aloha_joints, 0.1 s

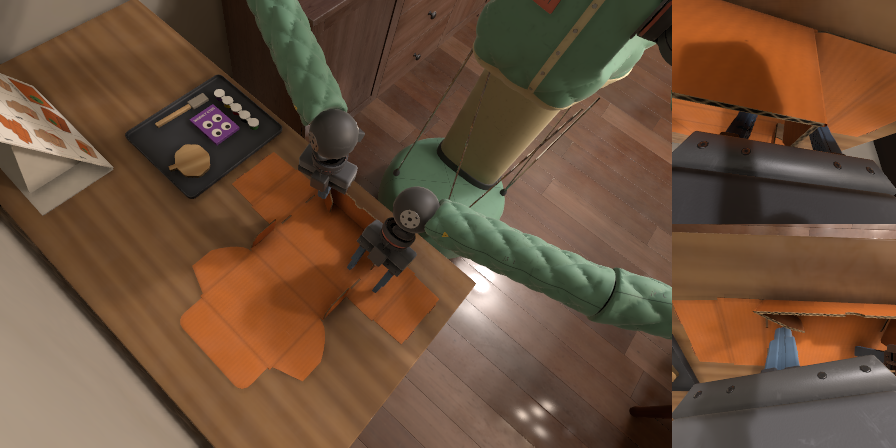R joints 95 41 -110 112 86 -73 56, 702 -139 72, 0 0 -100, -25 97 0, 0. L joints 74 35 -94 111 44 -77 82, 764 51 18, 47 -1 -88, 1 100 0, 64. Torso joints 623. Base. Camera 1078 120 866, -38 -21 -90, -67 74 11
[1.296, 0.617, -1.645, 1.935, 0.776, -1.340, 1.431, 0.58, 1.651, 0.723, -1.922, 1.951, 1.506, -1.272, 0.976, 0.00, 0.623, 0.000, 0.000, 0.000]

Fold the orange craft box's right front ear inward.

[1.285, 0.614, -1.653, 1.927, 0.756, -1.334, 1.443, 0.58, 1.674, 0.758, -1.910, 1.938, 1.536, -1.294, 0.758, 0.00, 0.620, 0.000, 0.000, 0.000]
